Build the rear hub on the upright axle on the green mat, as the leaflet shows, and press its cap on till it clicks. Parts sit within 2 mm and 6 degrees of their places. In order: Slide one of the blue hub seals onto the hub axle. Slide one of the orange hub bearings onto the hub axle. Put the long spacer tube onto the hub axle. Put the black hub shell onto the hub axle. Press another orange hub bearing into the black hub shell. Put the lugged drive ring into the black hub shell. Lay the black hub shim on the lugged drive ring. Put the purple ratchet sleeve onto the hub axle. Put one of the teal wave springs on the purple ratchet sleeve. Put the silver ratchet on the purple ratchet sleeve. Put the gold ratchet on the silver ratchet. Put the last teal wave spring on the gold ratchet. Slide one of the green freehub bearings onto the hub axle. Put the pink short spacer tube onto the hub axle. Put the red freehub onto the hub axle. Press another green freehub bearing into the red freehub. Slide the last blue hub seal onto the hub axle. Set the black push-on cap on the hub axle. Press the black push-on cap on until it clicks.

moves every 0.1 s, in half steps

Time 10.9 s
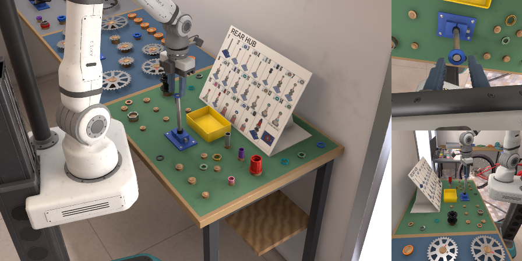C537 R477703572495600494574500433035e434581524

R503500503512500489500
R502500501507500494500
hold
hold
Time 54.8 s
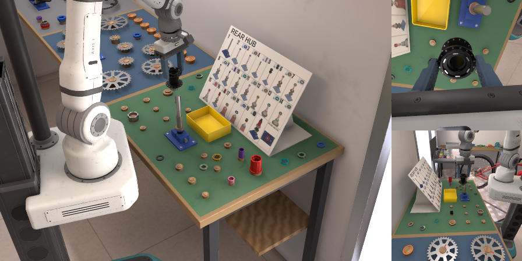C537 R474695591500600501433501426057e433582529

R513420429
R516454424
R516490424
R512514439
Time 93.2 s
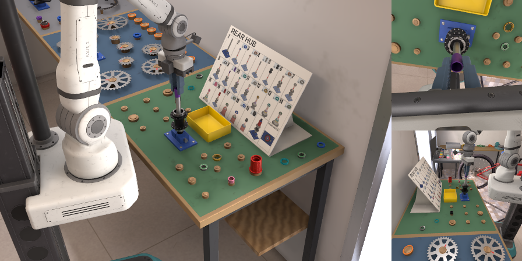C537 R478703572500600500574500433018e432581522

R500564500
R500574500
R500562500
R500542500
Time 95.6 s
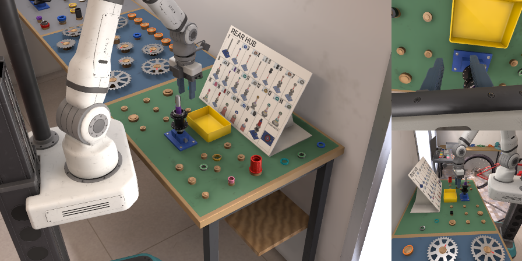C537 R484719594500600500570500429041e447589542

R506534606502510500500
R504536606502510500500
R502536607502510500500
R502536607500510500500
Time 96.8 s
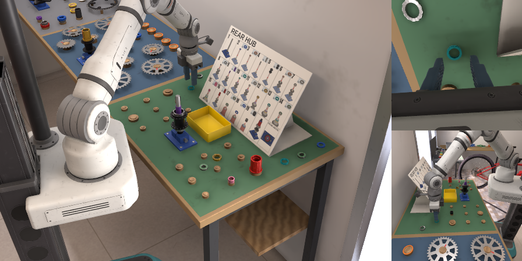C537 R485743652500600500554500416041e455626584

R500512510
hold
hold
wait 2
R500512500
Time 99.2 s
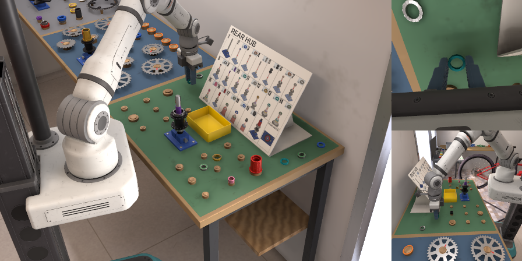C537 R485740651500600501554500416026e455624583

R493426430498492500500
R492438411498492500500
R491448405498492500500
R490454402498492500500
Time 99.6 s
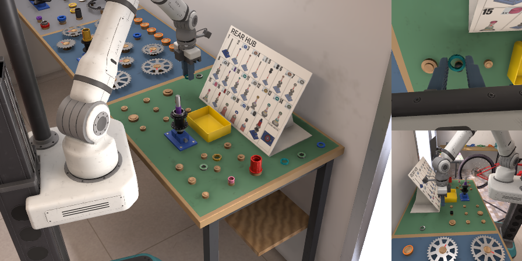C537 R483727634500600500559500419026e451608570

R490454402500492500500
R491454399500490500500
R491454399498490500500
R490456402498490500500
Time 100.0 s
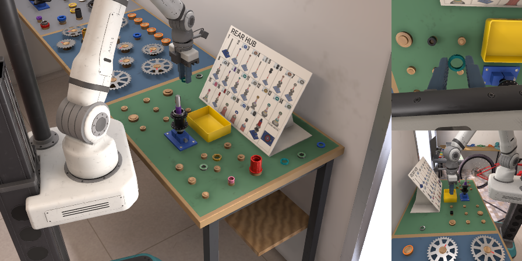C537 R481717613500600501564500423026e447595554

R490458402498492500500
R490458402498492500500
R492460403498490500500
R492462409498490500500
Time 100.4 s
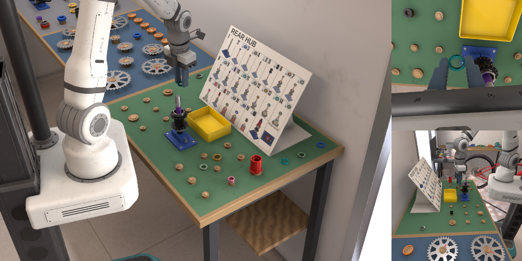C537 R479709593500600500569500428026e440586537

R491466414498492500500
R492472419500494500500
R494480425500494500500
R497496445498494500500
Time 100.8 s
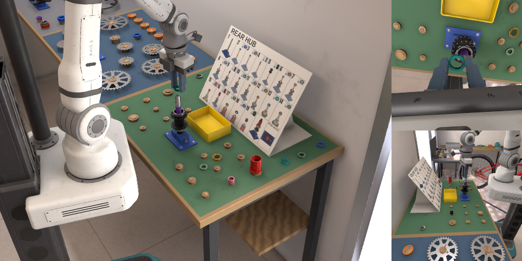C537 R478703576500600501573501432026e433581523

R499516469
R500540490
R500552498
R500548500
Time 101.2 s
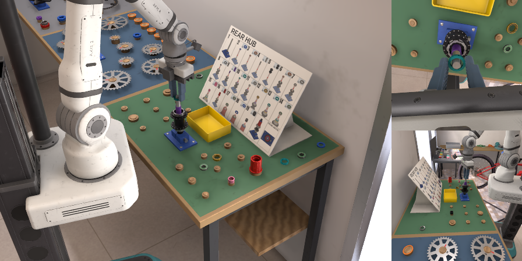C537 R478709572500600500574500433026e436582525

R500536500
R500520500
hold
hold
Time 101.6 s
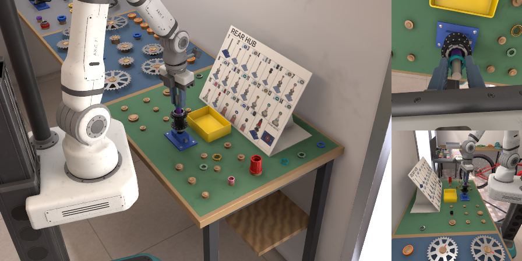C537 R478714572500600500574500433026e439583529

hold
R500502500
R500506500
R498510500
R498512500
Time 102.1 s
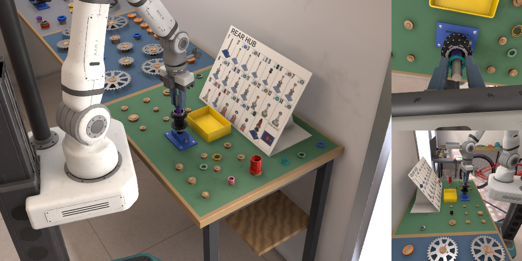C537 R478716572500600500574500433026e439583529

R500512500
R500510500
R500510500
R500512500
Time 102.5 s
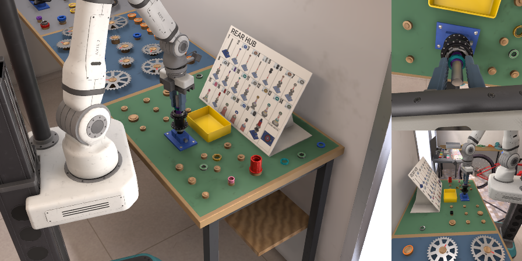C537 R477718572500600500574500433026e441584531

R500512500
R500512500
R500510500
hold
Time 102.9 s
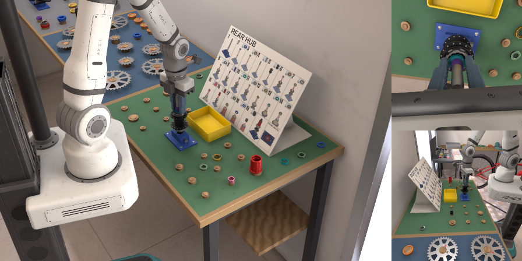C537 R477721572500600500574500433026e442585533

hold
R500500498500500500510
R500500500500500500509
R500500500
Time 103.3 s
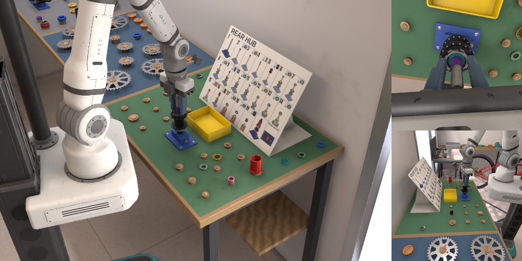C537 R478721572500600500574500433036e442585533

hold
R500500500500500500508
R500490500
R502478501
R510474514
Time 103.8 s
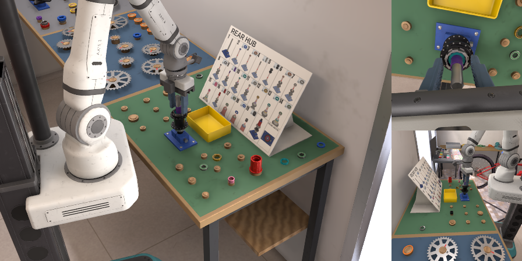C537 R478719572500600500574500433043e441584531

R522480530
R529496557
R529510581
R523518599
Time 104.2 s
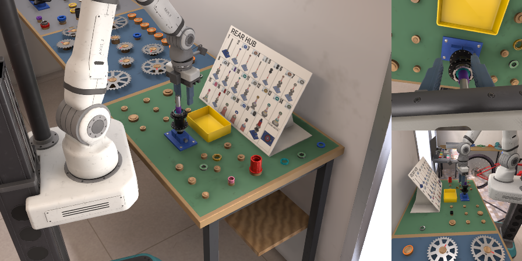C537 R482717580500600500574500433043e444587537

R520522604
R518522603
R514524604502500500500
R512524604
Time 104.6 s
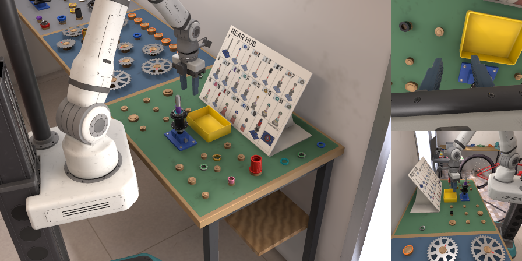C537 R486722605500600500574500433043e450595552

R512524604
R512524604
R510526605
R510526605
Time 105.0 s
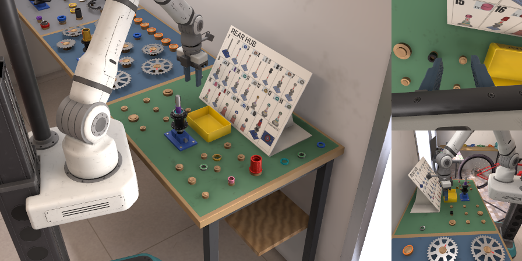C537 R488727626500600500574500433043e454606566

R510526605
R510526605
R510526605
R509528603
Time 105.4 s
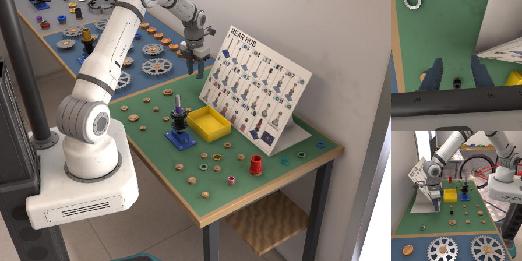C537 R490733648500600500574500433043e457621580

R509530603
R510532597
R508534591
R507532568
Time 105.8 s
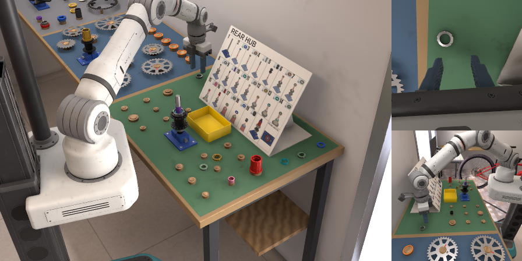C537 R492739668500600500574500433043e458641591

R504526542
R502514518
R501504506
hold
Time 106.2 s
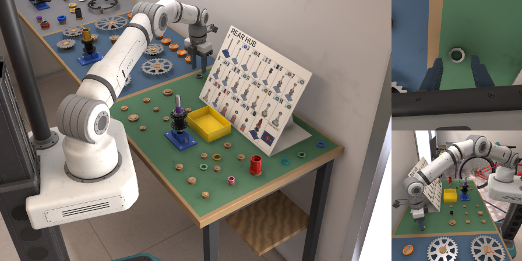C537 R493743674500600500574500433043e459650595

R500500500
hold
R500504500
R500512500
R500522500
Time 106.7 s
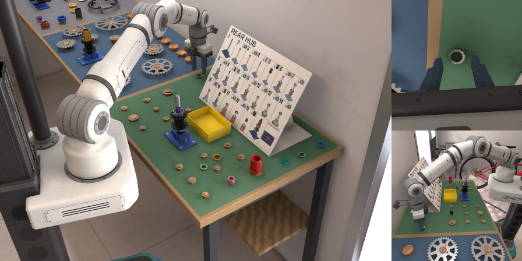C537 R493745674500600500574500433043e459650595

R500528500
R500526500
R500520500
R500512500
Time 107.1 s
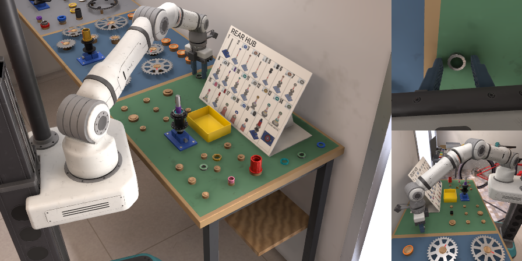C537 R493750674500600500574500433043e459653596

hold
hold
R498500500500502500477
hold
hold
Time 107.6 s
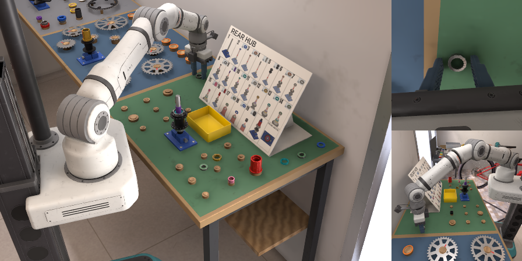C537 R492750674500600500573500432038e459654596

R500498498
hold
hold
R500494500
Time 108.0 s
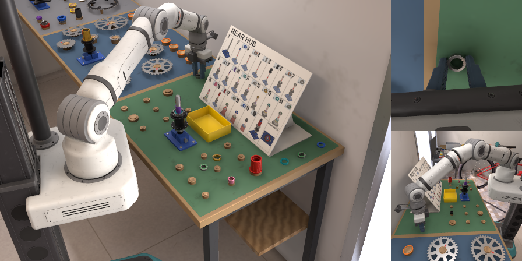C537 R492750674500600500573500432028e459654596

R500482500500498500490
R500466492
R496454466
R491448438
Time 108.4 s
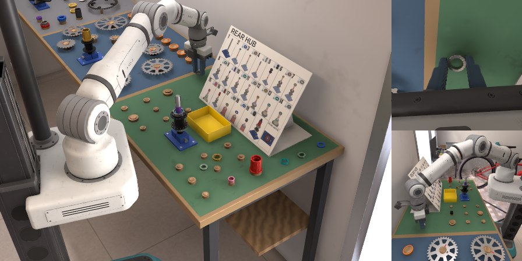C537 R492745672500600500574500433028e459647594

R487446417
R484448403
R484450397
R484450397
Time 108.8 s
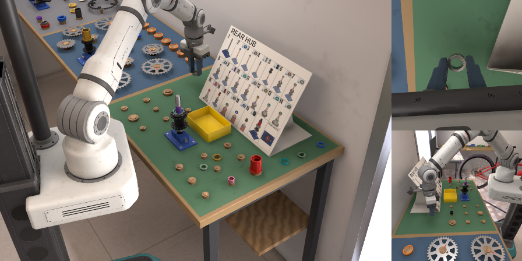C537 R489734653500600501574501433028e456623582

R484450397
R484450397
R484450397
R482450397
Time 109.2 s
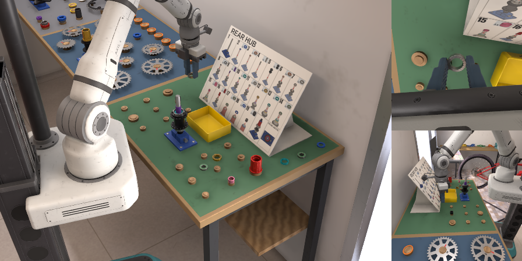C537 R487725634500600501574501433028e452606567

R484452397
R484452397
R484452397
R485454399
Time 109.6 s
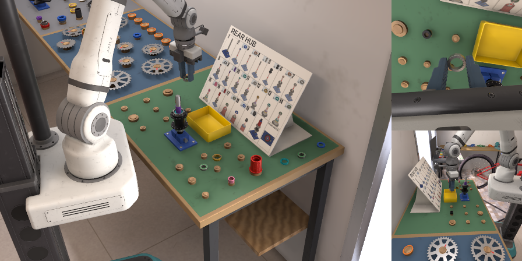C537 R483714610500600501574501433028e446593550

R486458403
R487462406
R488464410
R486466413
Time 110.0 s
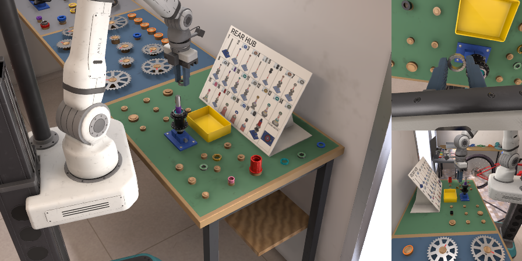C537 R480705590500600501574501433028e439584534

R487472415
R488482420
R491500440
R495520462
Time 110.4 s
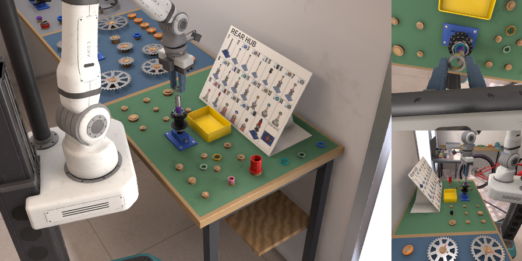C537 R478702574500600501574501433028e432581522

R498542484
R499552496
R500550500
R500536500
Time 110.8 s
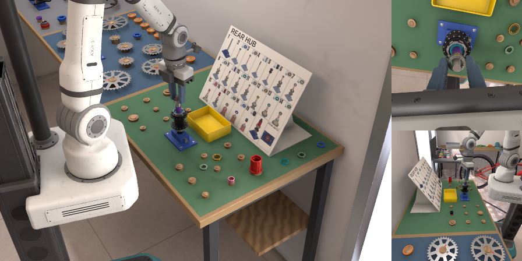C537 R477711572500600500574500433028e436582526

R500518500
hold
hold
hold
R500502500
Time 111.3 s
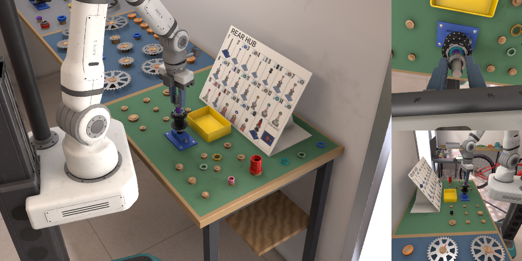C537 R477714572500600500574500433028e438583528

R500508500
R500512500
R500512500
R500512500
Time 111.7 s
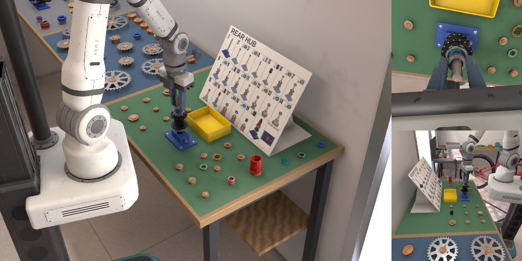C537 R477716572500600500574500433028e439583529

R500512500
R500512500
R500510500
R500510500
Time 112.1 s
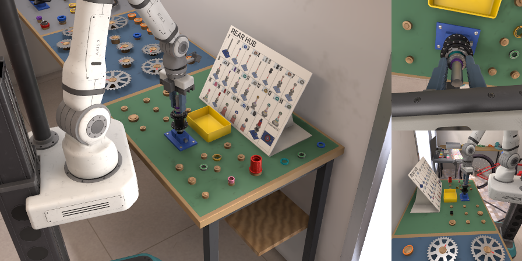C537 R477718572500600500574500433028e441584531

R500512500
R500512500
R500510500
hold
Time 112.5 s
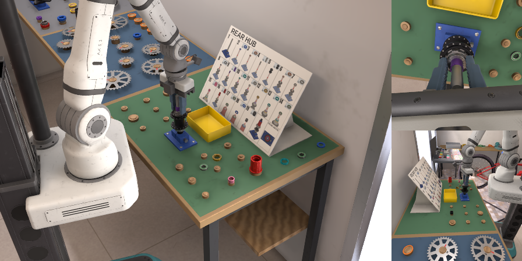C537 R477721572500600500574500433028e442585533

hold
R500500500
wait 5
R500500500500500500510
hold
hold
hold
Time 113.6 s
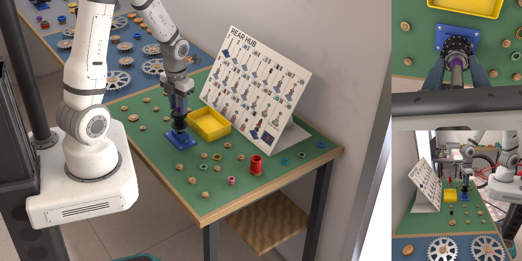C537 R477721572500600500574500433038e442585533

hold
hold
R500494500500500500505
R500480500
R505466505
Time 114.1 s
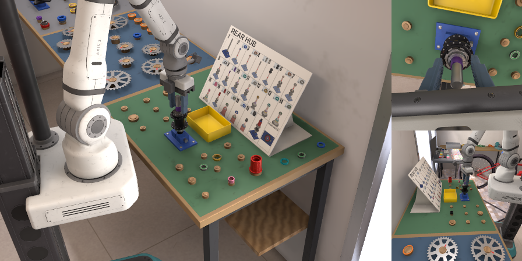C537 R478718572500600500574500433043e441584532

R515456517
R528466520500502500500
R542492510500504500500
R553520489500508500500
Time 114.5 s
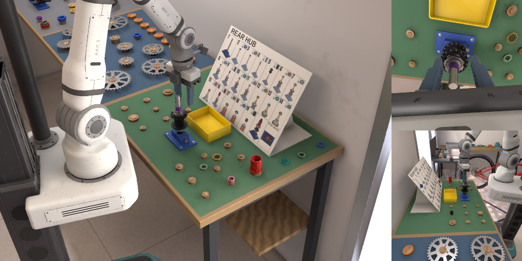C537 R484714575500600500573500431043e441584530

R560540460500512500500
R563550439500514500500
R560554425500516500500
R557556424500516498500
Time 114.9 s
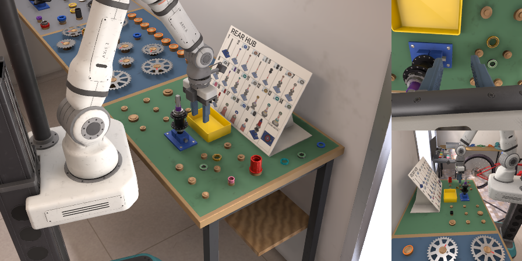C537 R497724562499600501565501424043e452588531

R555558422500516498500
R550564428500516498500
R544570437500516500500
R532566457498512500500
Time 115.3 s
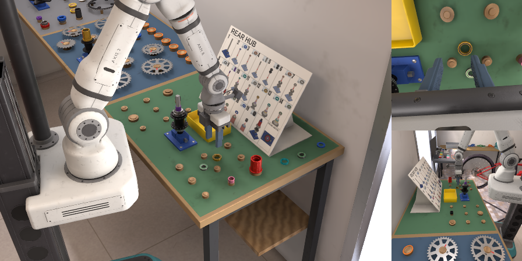C537 R507738548499600501556501417043e468594530

R519550477498508499500
R506530490500504498500
R499512496
hold
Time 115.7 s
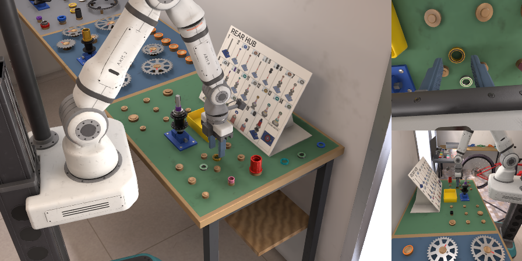C537 R508743546500600500554500416043e475599531

R500500502
hold
R500504500
R500510500
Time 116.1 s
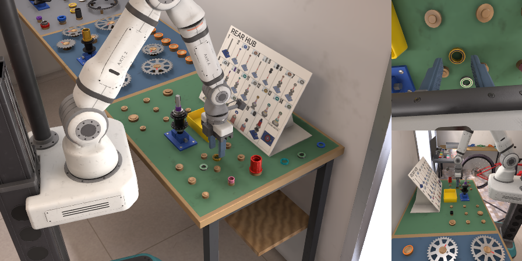C537 R508744546500600500554500416043e475599531

R500518500
R500526502
R500528500
R500524500
